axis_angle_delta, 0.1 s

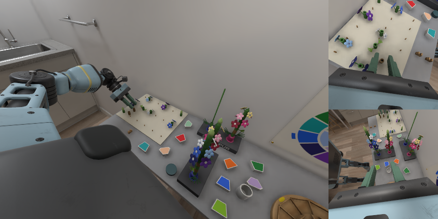R 463 -91 329, -8 67 -73, 99 12 0, 42. L 450 582 51, 28 -62 -74, -91 -41 0, 25. Base. Head 44 42. Camera 177 58 521, 53 52 -67, 70 -71 0

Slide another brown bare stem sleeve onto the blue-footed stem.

right position: 0.0 0.0 0.0; rotation: 0.73 -0.04 0.68 0.1
left position: 0.0 0.0 -1.7; rotation: -0.59 -0.47 0.65 0.7
base: 0.0 0.0 0.0
